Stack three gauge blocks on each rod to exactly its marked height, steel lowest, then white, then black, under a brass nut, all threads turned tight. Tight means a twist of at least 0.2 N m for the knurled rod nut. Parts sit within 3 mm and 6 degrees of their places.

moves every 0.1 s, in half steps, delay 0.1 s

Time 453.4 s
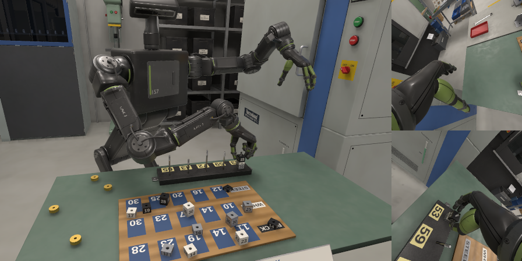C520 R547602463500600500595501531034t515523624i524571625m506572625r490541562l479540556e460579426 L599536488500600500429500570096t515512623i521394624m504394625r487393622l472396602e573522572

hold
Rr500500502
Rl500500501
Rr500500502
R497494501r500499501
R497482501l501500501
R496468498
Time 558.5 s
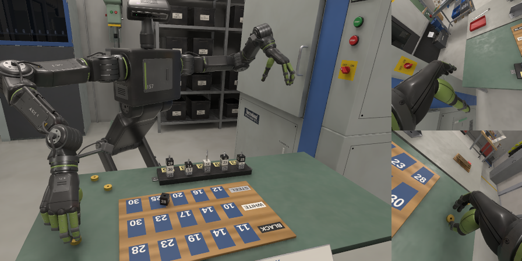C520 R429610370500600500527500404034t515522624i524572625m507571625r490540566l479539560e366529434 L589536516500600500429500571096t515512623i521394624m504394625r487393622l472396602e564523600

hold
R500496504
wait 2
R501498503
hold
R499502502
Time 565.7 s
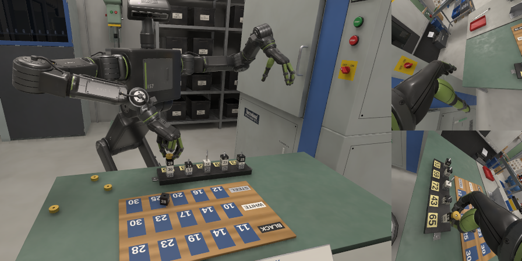C520 R479594445499600500597501474017t516531624i524561624m507565625r489543556l478541551e387526424 L589536516500600500429500571096t515512623i521394624m504394625r487393622l472396602e564523600

R496500494499604497500e596518482
R495500496500608500500 Le499498502
R493500496500610500500t498510498i499496499m500493498
R492500498500596500500t499505499i499498500m500497499
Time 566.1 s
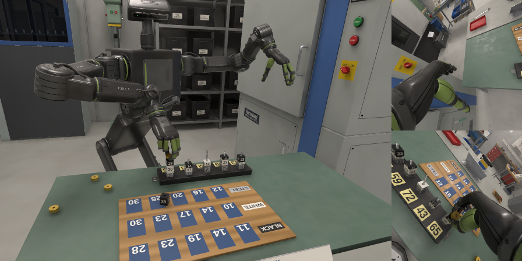C520 R480594444500600501545501410018t516530624i524561625m506564625r489543556l478541551e411531421 L590536516500600500429500571096t515512623i521394624m504394625r487393622l472396602e564523600

R491500500499574502500t500501500i500501500m500501500e578504505
R491500500499546502500t500498500i500503500m500503500e553488506
Rt500496500i500504500m500505500
Rt499493500i500507500m500507500r500499502l500499501
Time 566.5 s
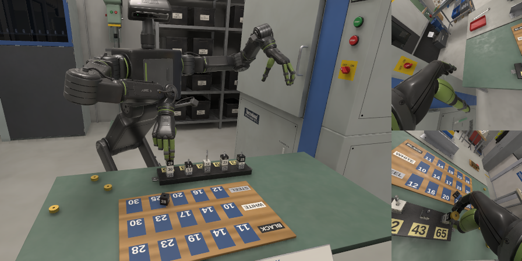C520 R480595444500600500501500400021t517528624i524564625m507565625r489543556l478541551e422531422 L589536516500600500429500571096t515512623i521394624m504394625r487393622l472396602e564523600

R497498501t499493500i500508500m500505500r501497504l500499503
Rt499496500i500505500r500498507l501497504
Rt499499500l501499505
R499498502500486500500r500500504
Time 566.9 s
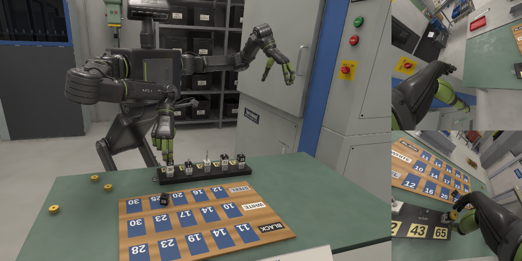C520 R479595444500600500499500400035t516521624i524571625m507572625r490540560l478540554e422531422 L589536516500600500429500571096t515512623i521394624m504394625r487393622l472396602e564523600

R500496500500464500500l500500503
R498496499500436500500r500500502
R498496499500408500500r500500502l500500502e406478496
R498496499500394500500
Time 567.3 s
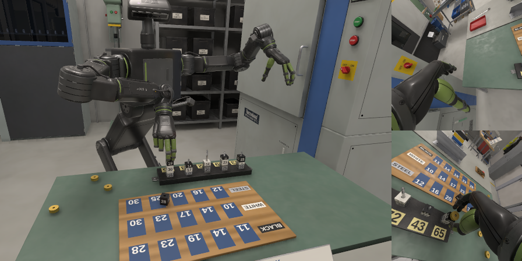C520 R479595444499600500534501406035t515521624i524571625m507572625r490541565l478539558e410528421 L589537516500600500429500571096t515512623i521394624m504394625r487393622l472396602e564523600

R500498500500390500500e382480514
R500498500498396499500l501500501
R498498499500408500500e427476518
R498498499500418500500
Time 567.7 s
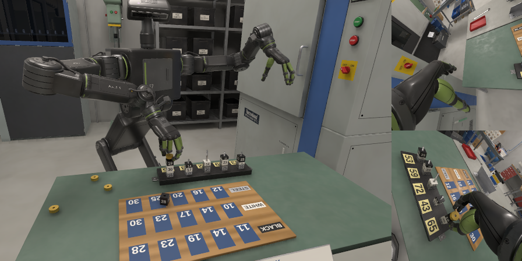C520 R480594444499600500587501450035t515521624i524571625m507572625r490541566l478539559e392525423 L589536516500600500429500571096t515512623i521394624m504394625r487393622l472396602e564523600

R500496500500428500500
R499498502500436500500
R497498501502440501500
R497498501500440500500
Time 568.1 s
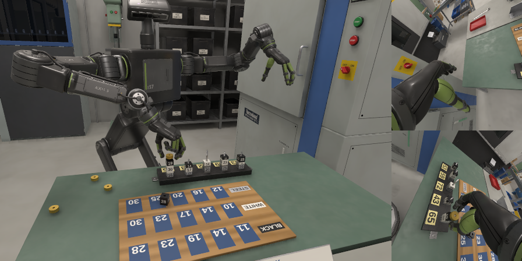C520 R480594444499600500600501503035t515521624i524571625m507572625r490541566l479539560e386520425 L589536516500600500429500571096t515512623i521394624m504394625r487393622l472396602e564523600

R500496500500440500500e512510495
R499498502500438500500e512532493
R498498504501436498500e517542493
R498498504500424500500t500505500i500496500m500495500e534548490 Le501504498
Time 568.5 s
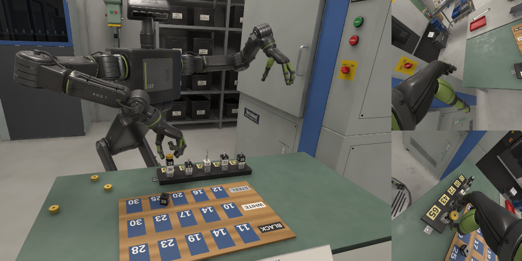C520 R480594444499600499589501546035t515521624i524571625m507572625r490541566l479539560e389522424 L589536516500600500429500571096t515512623i521394624m504394625r487393622l472396602e564523600

R499496502500406500500
R499496502502394501500t500505500i500496500m500495500
R499498502500388500500t500505500i500496500m500495500
R499498502500400500500t500504500i500496500
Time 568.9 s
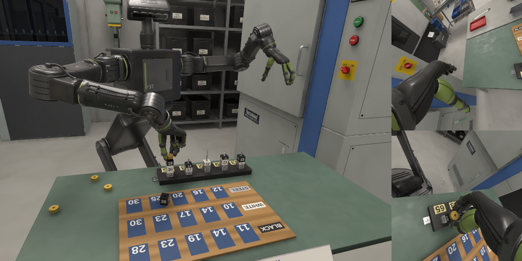C520 R480594444500600500542500591026t515526624i524568625m507567625r490541566l479539560e401530421 L589536516500600500429500571096t515512623i521394624m504394625r487393622l472396602e564523600

R499498502500424500500t500500499i500501500m499500500
Rt500505498i499499499m500499499l500500499
R497498501497512501500t501512497i499497499m500496498r500500497l500500497e494492499
R496498500497558501500t501515497i499494499m500494498
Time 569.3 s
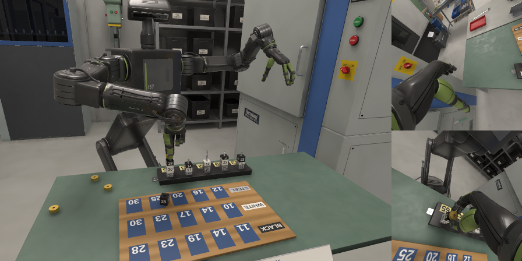C520 R480594444500600501488499599023t515527624i524566625m506565625r490541566l479539559e414532421 L589537516500600500429500571096t515512623i521394624m504394625r487393622l472396602e564523600

R496500500500590500500t502515496i499494499r500500497
R495500502500606500500t503517495i499493498m499495498r500500497l501501498e407492508
R495500502500610500500l501501498
R496500503501604498500t505515495r500500497l501501498
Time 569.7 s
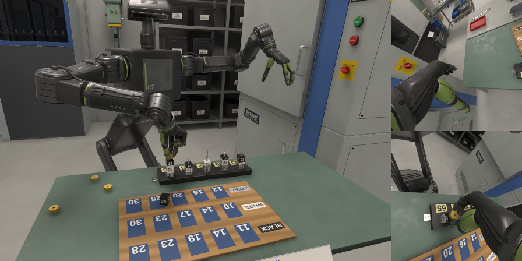C520 R480594443499600499545501589018t513530624i523564625m506562624r490540562l479539556e400530422 L589536516500600500429500571096t515512623i521394624m504394625r487393622l472396602e564523600

R496500503501588498500m500496498r500500497l500500498e440484513
R498500504500578500500t505514496i499494498l500500498
R498500504498572499500r500501497l500500498
R498500504499570497500t505515496i499493498l500501498
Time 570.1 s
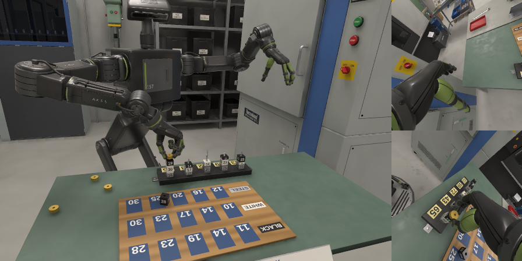C520 R480594443499600500594501535017t513531623i523564625m506562624r490540559l479540553e385527425 L589536516500600500429500571096t515512623i521394624m504394625r487393622l472396602e564523600

R500500504501568498500t505515495i499492498e495498502
R500500504501568498500t505518495i499491498m500494499r500501499l500501499
R500500504499570497500l500501499
R502500505499576497500r499501499
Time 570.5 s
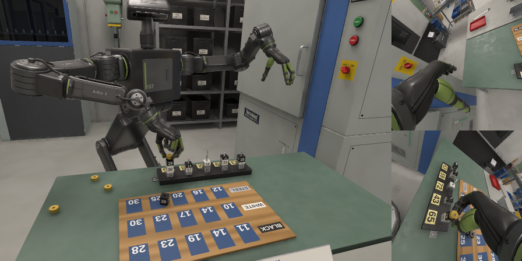C520 R479594444499600500600501492017t514531624i523564625m506561624r490541557l478541552e384527425 L589536516500600500429500571096t515512623i521394624m504394625r487393622l472396602e564523600

R503500504499584497500t504516495m500496498r499501499
R503500504501596498500t505514496i499493498e585518481
R505500504501608498500t505513496i499494498m500498499
R505500504499612497500t505512497e630524488
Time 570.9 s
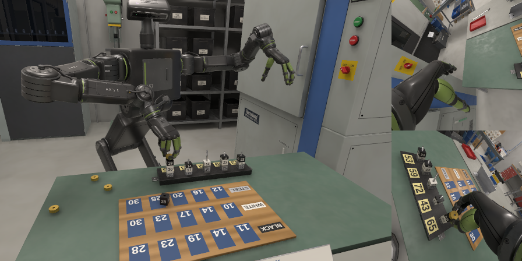C520 R479594444499600501569501427017t514530624i523564625m506561624r490543556l478542551e401532422 L589536516500600500429500571096t515512623i521394624m504394625r487393622l472396602e564523600

R505498504499604497500t503508498i500496499m500499500e622518497
R505498503498582499500t501502500i500499500m500499500
R505498503498552499500t500499500i500502500m500501500e560508505
R504498502498502499500t502497500i500504500m500503500
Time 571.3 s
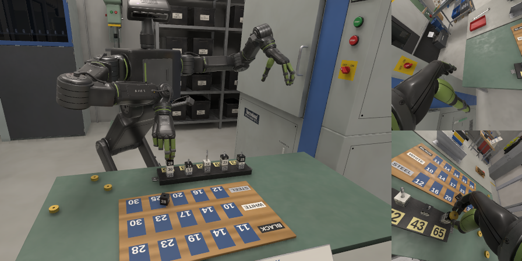C520 R479594444500600500512500401018t512529624i524564625m505562624r490543556l478542551e418535421 L589537516500600500429500571096t515512623i521394624m504394625r487393622l472396602e564523600

R502500501500456500500t502494500i500507500m500507500r500500501l500500501
R498498499500420500500t502493500m501508500r500500503l501498503
R496498498500398500500t501495500m501507500r500499503l501497504e388472501
R496498500500390500500t501498500m501503500r500498507l500499503
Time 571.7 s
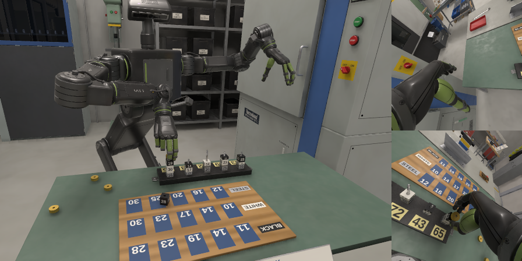C520 R480594444499600500545501411033t514523624i523571625m506570625r490542558l478541553e405531421 L589536516500600500429500571096t515512623i521394624m504394625r487393622l472396602e564523600

R496498500498394499500r500499504l500499502
R497498501500404500500r500500504l500500502e415480519 Le500500500
R498498499500414500500r500500502
R500496500501422498500r500500502l501500502
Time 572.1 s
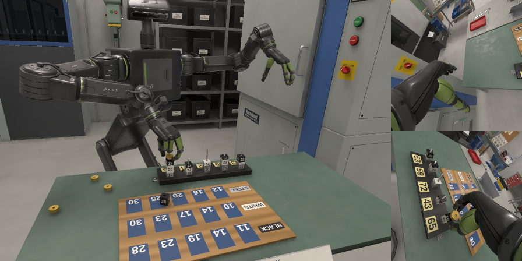C520 R479594444498600500591501459035t515522624i523571625m507572625r490541563l478539556e389528424 L589536516500600500429500571096t515512623i521394624m504394625r487393622l472396602e564523600

R500498500501428498500r500500502
R498496499500432500500r500500502l500500502
R497498501500434500500l500500502
R499498502500434500500r500499501
